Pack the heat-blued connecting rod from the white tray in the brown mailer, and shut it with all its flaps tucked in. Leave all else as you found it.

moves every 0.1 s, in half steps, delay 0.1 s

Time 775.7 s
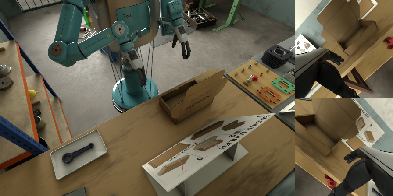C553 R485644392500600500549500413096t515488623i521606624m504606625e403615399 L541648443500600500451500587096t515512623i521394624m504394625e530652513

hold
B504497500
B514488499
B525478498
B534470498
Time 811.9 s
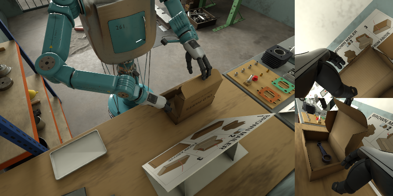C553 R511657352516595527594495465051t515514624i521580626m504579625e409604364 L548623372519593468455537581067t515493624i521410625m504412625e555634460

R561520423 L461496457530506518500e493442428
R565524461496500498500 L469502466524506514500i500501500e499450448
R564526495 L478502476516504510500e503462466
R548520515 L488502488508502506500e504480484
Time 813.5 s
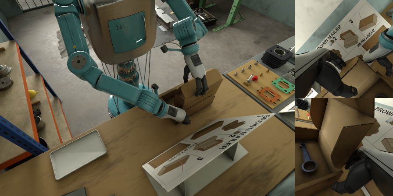C553 R529665344516595525594493465051t515514624i521580626m504579625e435608370 L541627358503600494454507588064t515493625i521414626m504413625e558614441

R500508508 L480500530504500502500e510498508
R498508510 L473500542506500504500
R498506510 L469508551510500506500
R498506510 L467516555512502508500
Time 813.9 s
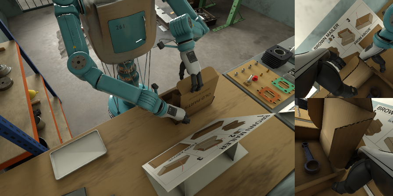C553 R529667346516595525594493465051t515514624i521580626m504579625e435608370 L537628365502600497453503588065t515493625i521413626m504413625e559614443

R498506510 L467524555510504506500
R500506508 L471536550506510504500
R500504506 L477546544502518500500
L487550534496526496500i500502500
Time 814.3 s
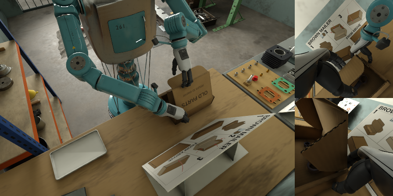C553 R529668348516595525593493465051t515514624i521580626m504579625e433609370 L531633376498600502458498591065t515493625i521413625m504413625e559620447

L492550524492530494500
L498546512488530490500
Ri501499499 L502540502484530488500i501502500
L504534494480526486500t500498500i500502500m500501500
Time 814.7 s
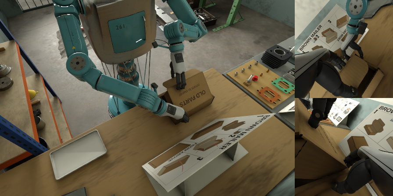C553 R529668348516595525593493465051t515514624i521580626m504579625e433609370 L529643380504600494478507597065t515494625i521414625m504413625e563626458

L504530488480520484500t500494500i500504500m500502500
L508530482486516488500
Ri500498500 L512534478492510492500t499493500i500504500m500502500
L510540482494506494500m500502500
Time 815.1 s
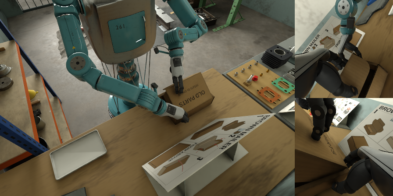C553 R529668348516595525593493465051t515514624i521580625m504579625e433609370 L531649377511598482493519598063t516493625i521416625m504415625e566628465

L506542490492502494500t499496500i500501500
L502538498490500494500t499497500
L500530502492500494500i501500501m500499500
Ri501497501 L502520502496500496500t498497500
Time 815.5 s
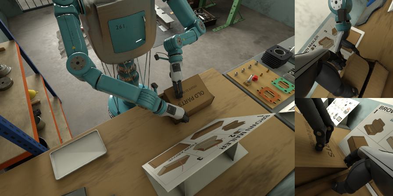C553 R529668348516595525593493465051t515514624i521580625m504579625e433609370 L531655376515596475495526596064t517495625i520415625m504416625e565631469

Li501501500
Lt497495500i501503500
Ri500497500 L504504496502500498500t497492500i501505500m500501500
hold
hold
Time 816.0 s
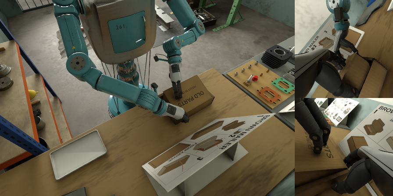C553 R529668348517595525593493465050t515514624i521580626m504579625e433609370 L531657376516595473495528596065t517495625i521414625m504416625e564632471

L500504502504500502500t499496500i500502500
Ri500497499 L498506510506498504500t500501500i499500500m500499500
L494510518510498506500t500502500i500499500m500498500
L492514522514498508500t500503500m500498500
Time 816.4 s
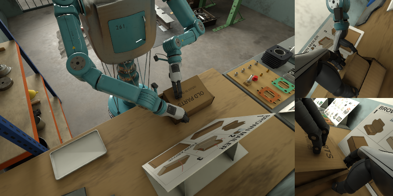C553 R529668348516595525593493465050t515514624i521578626m504579625e433609370 L531657377515595474495527596066t517495625i520412625m504415625e564632471

Ri500501500 L494520518516498508500t500503500i501499500m500498500
Ri500502500 L496524514514498508500t500503500i500499500m500498500
Ri500502500 L498524508510500506500t499506500i500493500m500491500
L500520506508500504500t499504500i500493500m500491500
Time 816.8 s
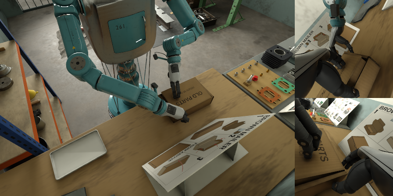C553 R529668348516595525594493465050t515514624i521578625m504579625e433609370 L529660381510598483492518598073t517498625i521410625m504411625e564633472

Lt499502500i501495500m500492500
Li501500500m500495500
L500502498
Li500501500
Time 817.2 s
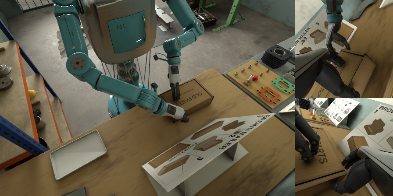C553 R529668348516595525594493465050t515514624i521579625m504579625e433609370 L529663382508599486492514599084t516502625i521404625m504402625e564633472

hold
R500492498t500495500i500506500m500506500 L500494500t499506499i500493500m500492500
R500478494t500489500i500512500m500511500 L500482502t499510499i500489499m500487500
R494454492t500484500i500516500m500516500 L506460506m500491500
R488432496498502502500t500486501i500516500m500517500 L514438514500496502500i500498499m500499500
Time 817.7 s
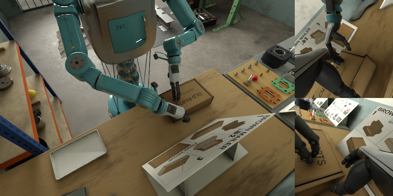C553 R529665347516595525594493465066t515507624i521588625m504588625e433608369 L529660383508599487492514599096t515510624i521394624m504392625e564633472

R476416504496508504500t500484499i500515499m500516500e455448469 L528428520502490506500
R464412521494514504500 L544426525502484508500
R455416533492516506500 L552430529502482510500i500497499m500501500
R451422539492518508500 L554434529502480510500
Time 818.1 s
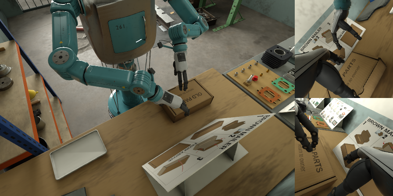C553 R523648349516597520591494459096t515490623i521606624m504606625e424599364 L536646387505599488483513598096t515512623i521398625m504393625e569628472

R459436535492516506500 L548446523502482508500
R470454524496512504500 L534462517502488506500
R482474514498506504500 L520478510502492504500
R492488506
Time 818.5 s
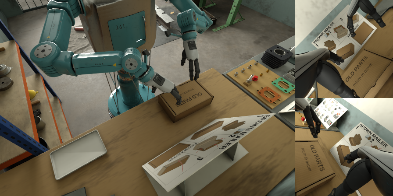C553 R515636355514598514587495450096t515488623i521606624m504606625e414591361 L544636392500599489472511595096t515512623i521396625m504393625e574624475

L502498500
hold
hold
hold
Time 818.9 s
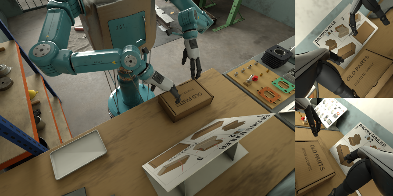C553 R514635356513598513586495450096t515488623i521606624m504606625e414590361 L545635392500599489471510595096t515512623i521396625m504393625e574623475

hold
hold
hold
hold
